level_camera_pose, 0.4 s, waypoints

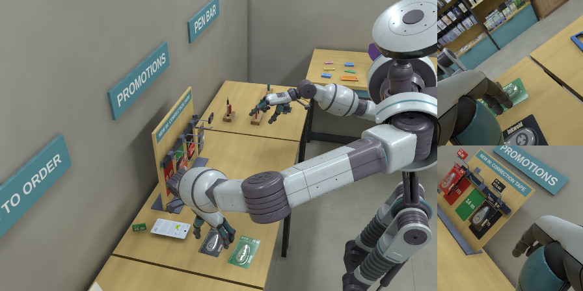R 175 1013 1729, -55 83 5, -82 -53 -22, 66, tips 22 -1 153, 21 116 155, 8 55 93. L -64 1137 1057, 2 100 0, -93 1 36, 97, tips 21 1 153, 34 -117 155, 9 -117 155. Base. Camera 1183, -2 56 83, 100 4 0
R544753682445583505418447478066t500500500i500500500m500500500 L484784514502600500407501536097t500500500i500500500m500500500 B500500500

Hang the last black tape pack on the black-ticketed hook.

Ri501500500 L484786514502600500407501536085t500493500i500507500m500507500
